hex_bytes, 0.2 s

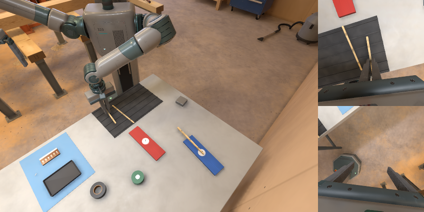R -724 520 690, 0 100 0, -100 0 -8, 128. L -278 734 567, 0 100 0, -80 0 -60, 6. Base. Camera 1608, 0 77 63, 100 0 0

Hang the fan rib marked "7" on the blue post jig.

8008008008008008000008E2779715800800800F40800800800
